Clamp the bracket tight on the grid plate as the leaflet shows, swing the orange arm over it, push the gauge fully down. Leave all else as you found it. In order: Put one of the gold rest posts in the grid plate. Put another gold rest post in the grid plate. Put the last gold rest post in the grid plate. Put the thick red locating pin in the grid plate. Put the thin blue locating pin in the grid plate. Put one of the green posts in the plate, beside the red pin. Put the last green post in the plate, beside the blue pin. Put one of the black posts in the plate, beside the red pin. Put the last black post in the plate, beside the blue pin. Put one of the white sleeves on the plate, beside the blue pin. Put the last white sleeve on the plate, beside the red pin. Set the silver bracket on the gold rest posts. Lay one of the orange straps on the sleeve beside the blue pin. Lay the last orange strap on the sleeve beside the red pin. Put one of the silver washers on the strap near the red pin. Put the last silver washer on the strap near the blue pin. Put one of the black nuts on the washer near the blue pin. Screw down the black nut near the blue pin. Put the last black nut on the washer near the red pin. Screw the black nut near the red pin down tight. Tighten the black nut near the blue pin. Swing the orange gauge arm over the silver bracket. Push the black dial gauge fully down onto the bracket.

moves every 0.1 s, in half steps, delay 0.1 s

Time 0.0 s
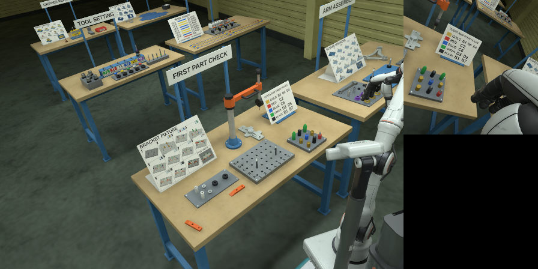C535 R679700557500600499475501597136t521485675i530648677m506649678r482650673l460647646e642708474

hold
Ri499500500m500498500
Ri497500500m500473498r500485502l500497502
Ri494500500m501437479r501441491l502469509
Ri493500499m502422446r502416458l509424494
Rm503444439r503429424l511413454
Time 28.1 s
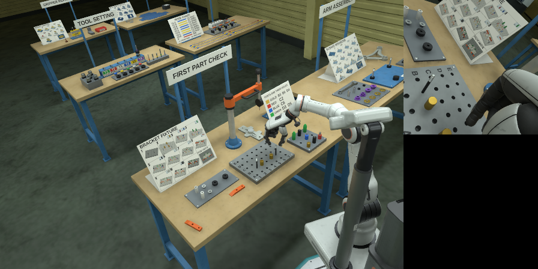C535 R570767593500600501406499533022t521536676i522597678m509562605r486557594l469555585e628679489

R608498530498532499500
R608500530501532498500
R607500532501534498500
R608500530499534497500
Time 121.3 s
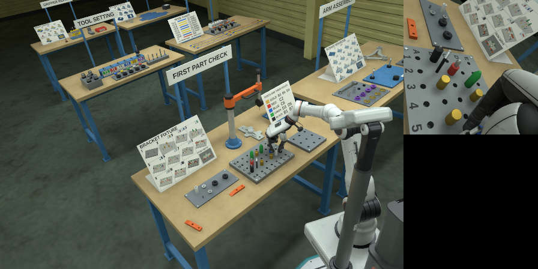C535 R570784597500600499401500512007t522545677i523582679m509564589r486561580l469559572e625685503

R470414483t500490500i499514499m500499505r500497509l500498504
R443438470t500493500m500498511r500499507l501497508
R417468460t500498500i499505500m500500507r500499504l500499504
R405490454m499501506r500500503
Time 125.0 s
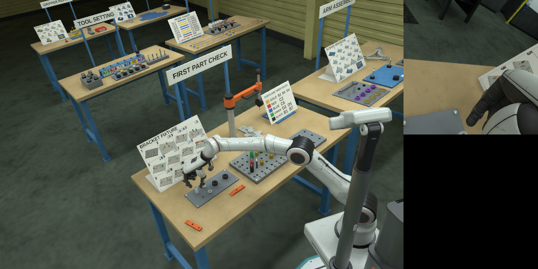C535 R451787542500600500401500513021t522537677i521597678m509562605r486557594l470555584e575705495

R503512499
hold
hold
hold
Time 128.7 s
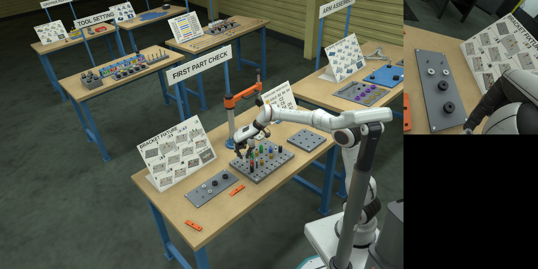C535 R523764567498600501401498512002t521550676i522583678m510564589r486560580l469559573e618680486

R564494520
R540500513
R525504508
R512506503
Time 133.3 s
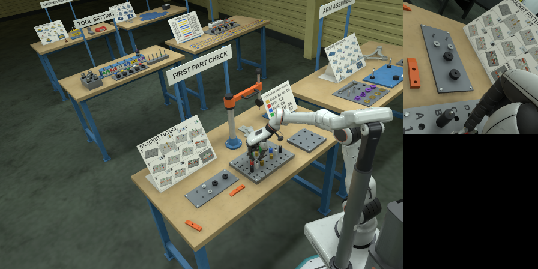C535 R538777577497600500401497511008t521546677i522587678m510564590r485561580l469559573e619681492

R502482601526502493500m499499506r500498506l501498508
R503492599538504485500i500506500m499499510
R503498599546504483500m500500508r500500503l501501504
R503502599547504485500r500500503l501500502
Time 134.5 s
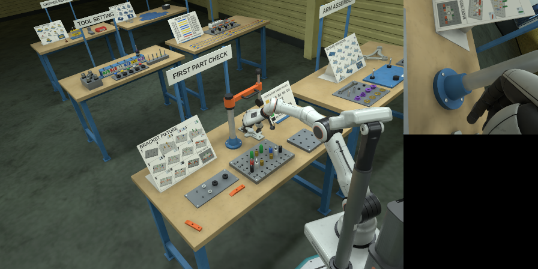C535 R541781646503590544401496515030t521531677i522602678m509562605r486557593l470555584e610702523

R504520569511496492500
R502516546510498494500
R501512525
R501506512504498500500
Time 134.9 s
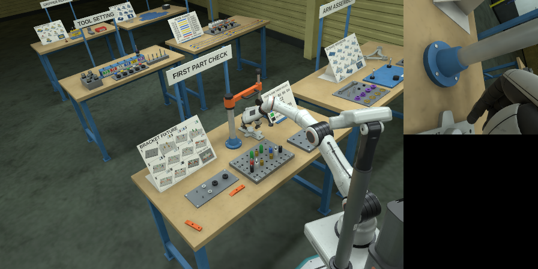C535 R542785662506588548401500512030t521531677i522602678m509562605r486557594l470555584e608716535

R501502503
R501500498
hold
hold
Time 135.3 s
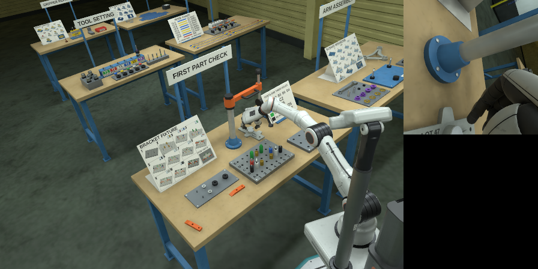C535 R542787664505587550401500511030t521531677i522602678m509562605r486557594l470555584e608718536

hold
R501502503
R502508505
R502514505
R500516504
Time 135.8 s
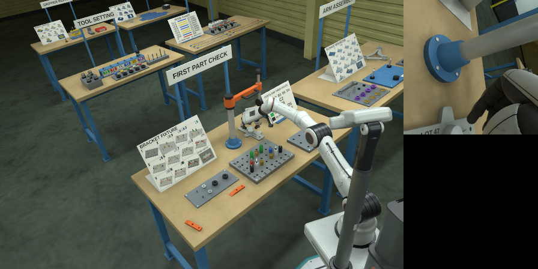C535 R542788664505587550401500511030t521531677i522602678m509562605r486557594l470555584e607719536

R501520503
R502522501
R501516498
R501510498
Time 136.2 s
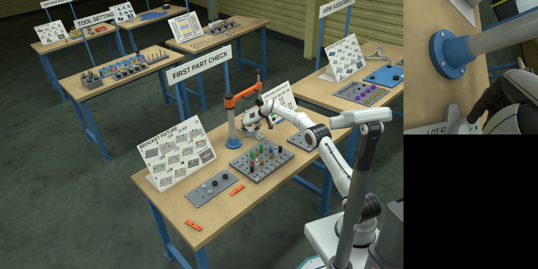C535 R542793665505587550401500511030t521531677i522602678m509562605r486557594l470555584e607721538

R501504498
R503502499
hold
R503502499
hold
Rt501499500
Rt501502500i500496499
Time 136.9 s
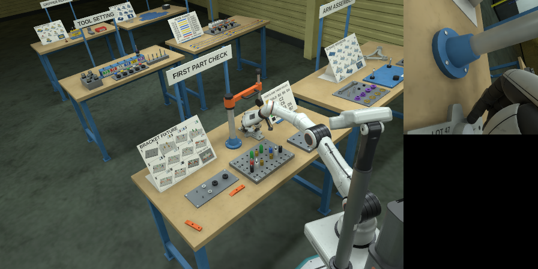C535 R542794665506586550401500511029t521531676i522602678m509562605r486557594l470555584e607721538

R501498498t501504500i500494499
R501496498
R501494498t500504500
Rt500504500i500497500
R503496499t500504500
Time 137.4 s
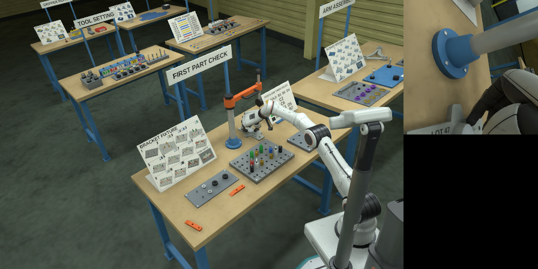C535 R542793665505587550401500511022t521536677i522596678m509562605r486557594l470555584e607721538

Rt500499500i499497500
Ri499497500
Rt501510498i501492498m500500499r500500498l500500499
Rt502522495i503482495m500500495r500500496l500500496
Rt501519496i502485496r500500496l501501496
Rm500500495r500500496l501501496
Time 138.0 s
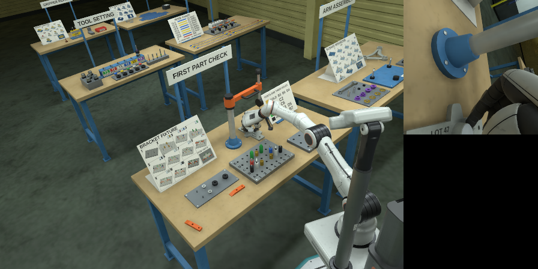C535 R542793665505587550401500511019t522537676i522594677m509562602r486557591l470556582e607721538

Ri502485496m500500496r500500496l501501496
Rt501518496i502484496m500500496r500501496
Rm500500496r500501496l500501497
Rt501519495i502483495m500500496r500501496l500501497
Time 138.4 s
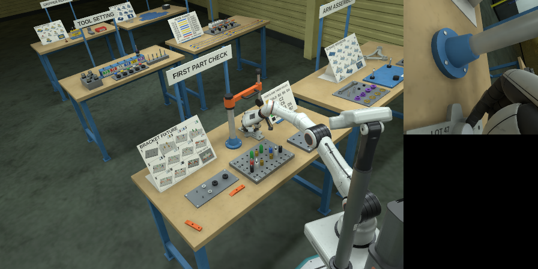C535 R542793665505587550401500511019t521538676i522594677m509562597r486557586l470557578e607721538

Rt502520495i503482495m500500496r500501496l500501497
Rm500500496r500501496l500501497
Rt502521495i503481495m500501496l500501497
Rt502521494r499502498l500501498
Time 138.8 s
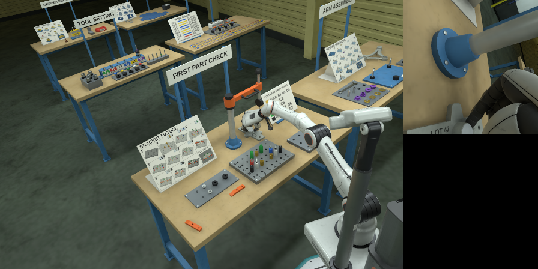C535 R542793665505587550401500511019t522538676i522594677m509562591r486559581l469559573e607721538

Rt502522494i503480494m500502498
R501494498t502523494i503479494r499502499
R501490498
R503484499t502525493i503477493
R504474497500502500500t502528492i504474492r500501499
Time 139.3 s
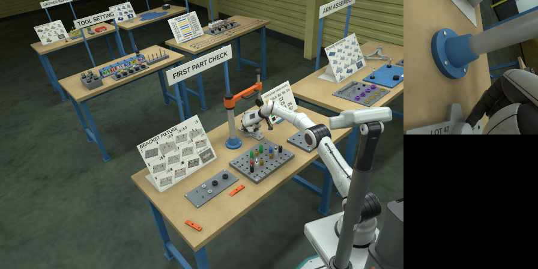C535 R542793665505587549401500511019t522538676i522594678m509564589r485560580l469559572e607721538

R510458489500508500500t502529491i504473491
R518444477500514500500t502530491i504472491
R532424462501526498500
R540416450501536498500
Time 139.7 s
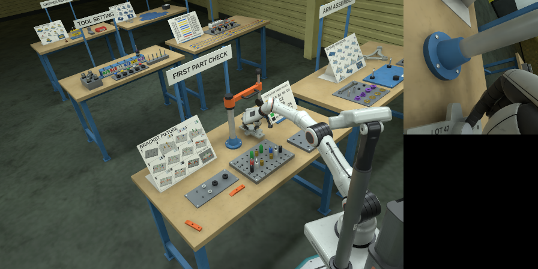C535 R544786664508587549401500516019t522539676i522594678m509564589r486561579l469559572e608715534

R530428448501538498500
R518450449499540497500
R509466449499540497500
R504470442499538497500
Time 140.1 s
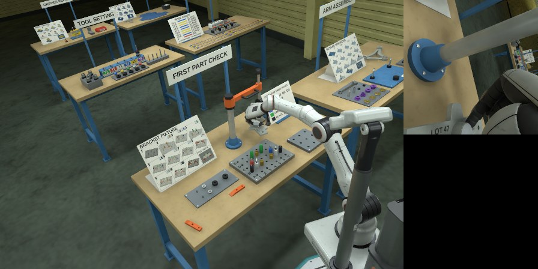C535 R550773653521587545410500543019t522539676i522594678m509564589r486561579l469559572e610699520

R499476433499538497500
R497478429499538497500
R495478424499542497500
R497476419499544497500
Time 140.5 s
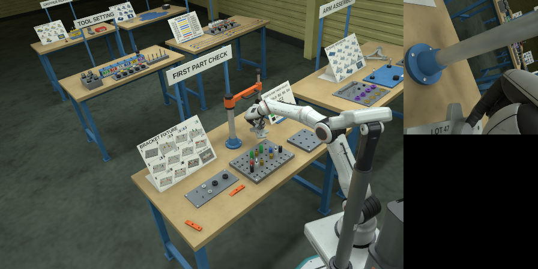C535 R551768639533587537425500566019t522539676i522594678m509564589r486561579l469559572e609691508

R496476411501548498500
R498472403500554500500
R497470396498558499500
R498472394499558497500
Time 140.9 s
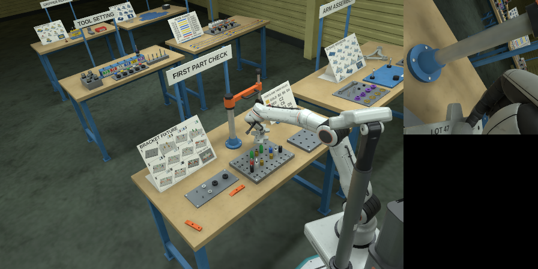C535 R551763617543588521458499591019t522539676i522594678m509564589r486561579l469559572e607686496

R494484403497558496500
R489498412497560496500
R484518437495550496500
R483536463496536494500
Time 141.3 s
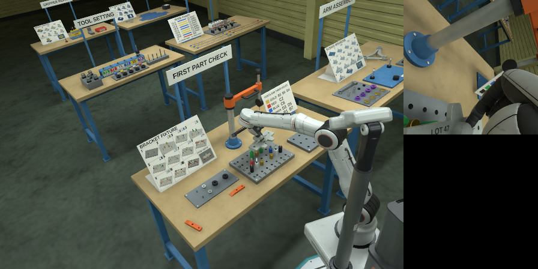C535 R550761598547588504494498600019t522539676i522594678m509564589r486561579l469559572e602687493

R487540485496522494500
R495532496
R501516498496504498500
R504506497498502499500
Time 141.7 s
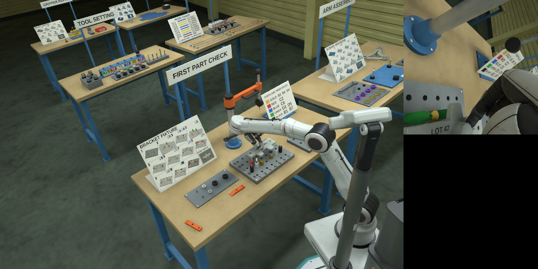C535 R547768593549587495512499599019t522539676i522594678m509564589r486561579l469559572e594692497

R503500499
hold
R501496498
hold
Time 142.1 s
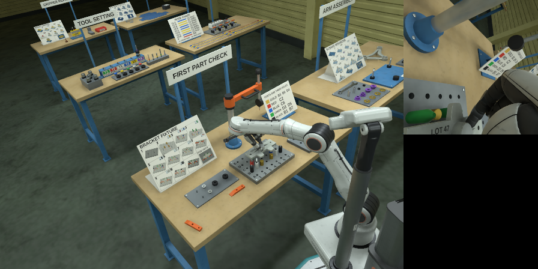C535 R547770593550586494513500599019t522539676i522594678m509564589r486561579l469559572e594692498

hold
R503498499
R504502497500498500500
R504504497499496497500
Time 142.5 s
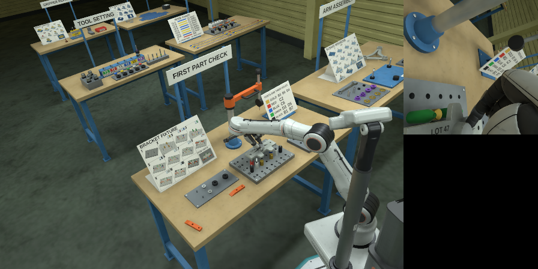C535 R547770593550586494513500599019t522539676i522594678m509564589r486561579l469559572e594692498

R504504497
R503504499
R503506499
R501506498
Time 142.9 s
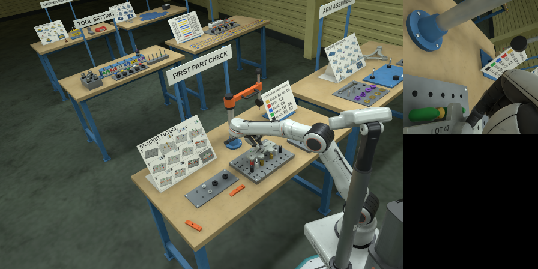C535 R547772593551586494511500599019t522539676i522594678m509564589r486561579l469559572e594692498

R501508498t500529491
R501506498500498500500
R504506497
R504506497
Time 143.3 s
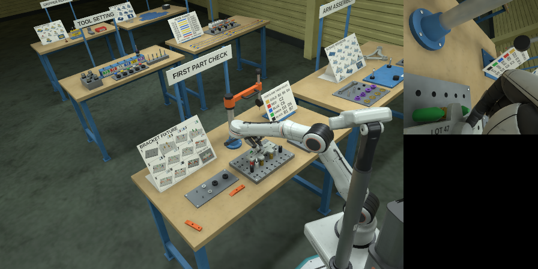C535 R547775593551586494510500599019t522539676i522594678m509564589r486561579l469559572e593693498

R501508498
R501508498
R501506498
R503506499
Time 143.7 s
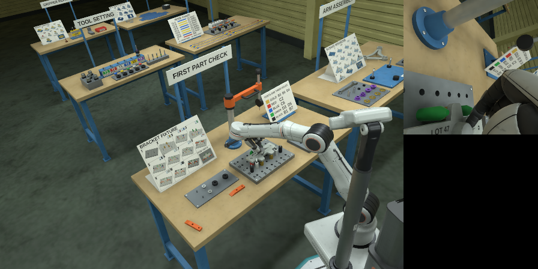C535 R547777592551586494510500599019t522539676i522594678m509564589r486561579l469559572e593693498

R503506499
R501504498
R501502498
hold
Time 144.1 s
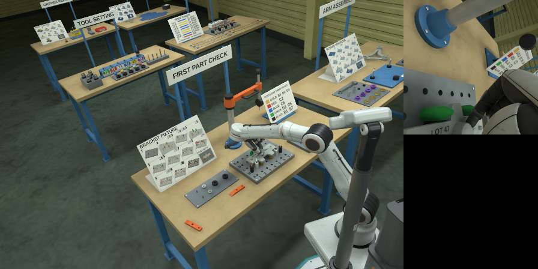C535 R547779592551586494510500599019t521539676i521594678m509564589r486561579l469559572e593693499

hold
R503496499
hold
hold
R501496498
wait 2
R503496499
hold
R503498499t502526492i504474492
R503500499t501512497i502488497
R503502499t500499500i500501500
R503504499r501500500l499500500
Rt500499500i500502500
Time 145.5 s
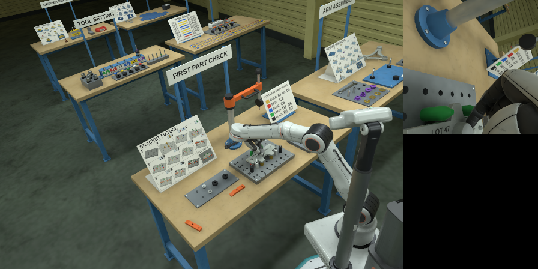C535 R547779593551586495510500599021t521537676i521595678m509564589r486561579l469559572e592693499

Rt500499500i500502500
Rt501497500i500503500
R504500497t501494500i500505500m500498507r499500504l501500504
Rt501493500i500506500m500497510r499498505l502498507
Ri500506500m499498512r499497510l503496507
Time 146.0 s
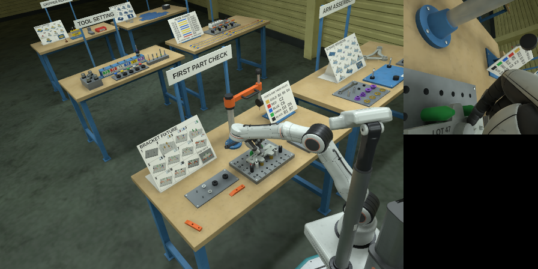C535 R547780593551586494510501599025t520534676i521599678m509564590r486561580l468559573e592693499

Rt502496500m499500509l501498506
Ri501503501m500501507r500498508l501499506
Rt501503500i500498500
R503488499t501510499i501491499m500500499r500500501l501500501
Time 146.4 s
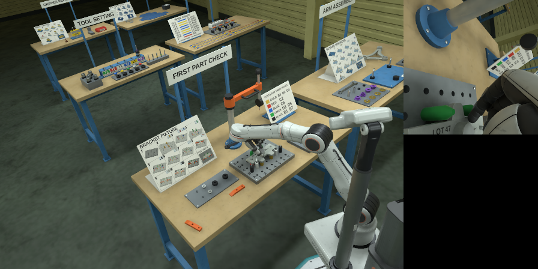C535 R547780592551586494510500599032t521529676i521605678m509562604r486557592l470556583e593693499

R503474499t502518497i502484497m500500495r500500496l501500496
R503452499t501519496i502482496
R504440497t500492501i499505501m500500503r500500502l500500502
R504440497t499486503m500500503r500500503l500500503
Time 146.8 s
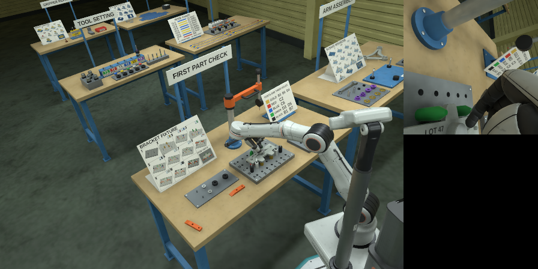C535 R547775593551586494510500599009t523545674i523590675m509562600r486557589l470556580e593693498

R501452498m500500503r500500503
R501470498m500500502r500500502l500500501
R503488499
Rr500500501
